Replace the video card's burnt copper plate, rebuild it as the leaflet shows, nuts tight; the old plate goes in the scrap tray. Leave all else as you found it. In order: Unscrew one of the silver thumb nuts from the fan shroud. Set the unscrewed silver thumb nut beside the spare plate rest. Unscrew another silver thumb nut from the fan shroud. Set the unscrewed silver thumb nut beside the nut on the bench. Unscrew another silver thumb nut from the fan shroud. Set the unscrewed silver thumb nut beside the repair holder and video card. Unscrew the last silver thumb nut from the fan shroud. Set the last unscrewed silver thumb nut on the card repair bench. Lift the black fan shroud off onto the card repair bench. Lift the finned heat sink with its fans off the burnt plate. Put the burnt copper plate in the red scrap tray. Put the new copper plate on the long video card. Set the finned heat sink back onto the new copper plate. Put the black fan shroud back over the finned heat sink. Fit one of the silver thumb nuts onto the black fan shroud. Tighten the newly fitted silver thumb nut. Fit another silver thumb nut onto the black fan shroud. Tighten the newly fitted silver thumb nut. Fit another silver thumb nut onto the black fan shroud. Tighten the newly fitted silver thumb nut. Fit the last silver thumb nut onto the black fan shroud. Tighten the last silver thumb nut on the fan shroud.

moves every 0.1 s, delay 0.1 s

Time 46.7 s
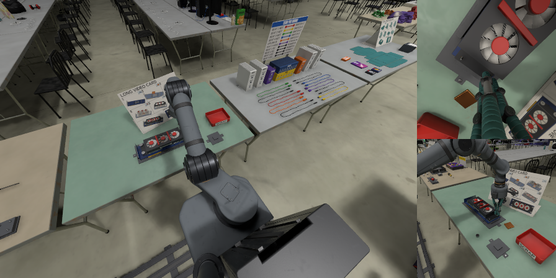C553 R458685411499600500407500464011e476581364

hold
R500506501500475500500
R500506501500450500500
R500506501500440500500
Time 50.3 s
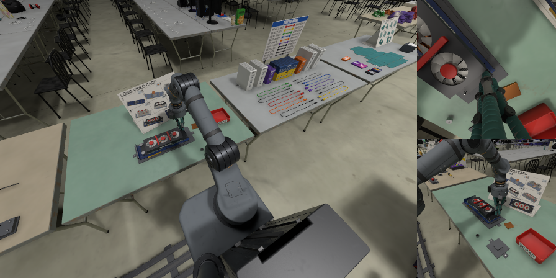C553 R459684411500600500459500591011e484578369

R500500500500556499500
R499500500500556500500
R500500500500556500500
R500500500500556499500
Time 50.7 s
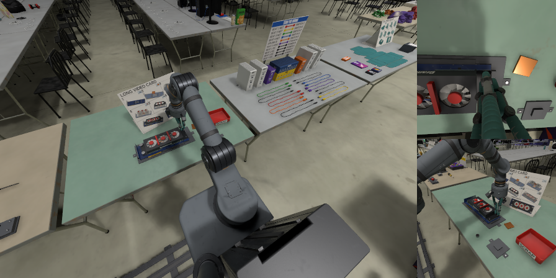C553 R459684411500600500541500591011e483577369

R500500500500555499500
R500500500501555500500
R500500500501556500500
R500500500500556500500
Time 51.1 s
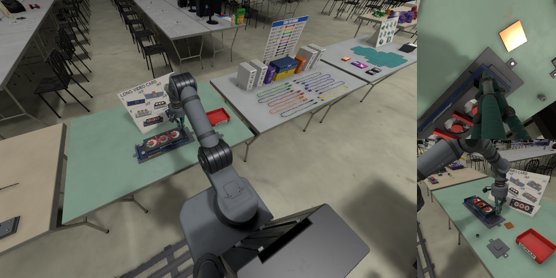C553 R459684411500600500595500532011e482577368

R500500500500555499500
R500500500500555499500
R500501500500552500500
R500505500500533500500
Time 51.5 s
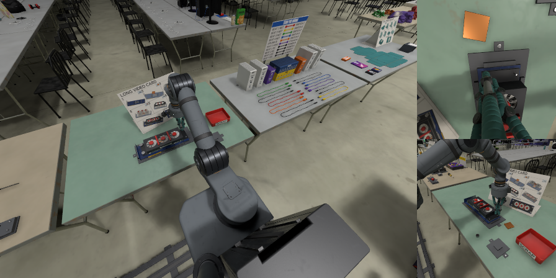C553 R459684411500600500587500451011e480577367

R500508500500507500500
R500506500500476500500
R500506500500453500500
R500506500500442500500
